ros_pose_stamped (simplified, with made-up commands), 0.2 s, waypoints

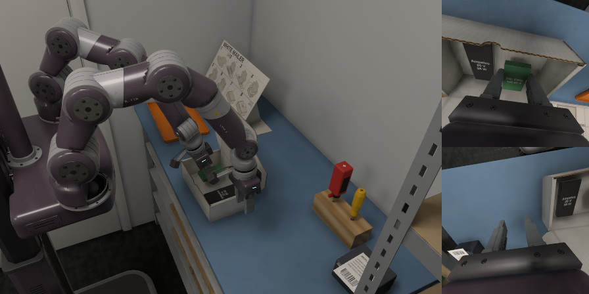R 466 -279 160, 7 -2 -100, -1 100 -2, 39. L 465 -16 70, 33 2 -94, -1 100 2, 48. Base. Camera 67 -899 956, 36 70 -63, 90 -44 1
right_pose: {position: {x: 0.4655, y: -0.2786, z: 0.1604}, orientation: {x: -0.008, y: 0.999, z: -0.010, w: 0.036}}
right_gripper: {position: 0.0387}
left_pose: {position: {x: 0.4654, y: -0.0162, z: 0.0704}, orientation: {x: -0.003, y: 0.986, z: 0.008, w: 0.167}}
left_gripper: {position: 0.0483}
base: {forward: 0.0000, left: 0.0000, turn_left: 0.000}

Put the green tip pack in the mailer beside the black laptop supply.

right_pose: {position: {x: 0.4656, y: -0.2783, z: 0.1604}, orientation: {x: -0.011, y: 0.999, z: -0.008, w: 0.038}}
left_pose: {position: {x: 0.4695, y: -0.0177, z: 0.0453}, orientation: {x: -0.008, y: 0.987, z: 0.004, w: 0.161}}
left_gripper: {position: 0.0390}
base: {forward: -0.0001, left: -0.0002, turn_left: 0.000}
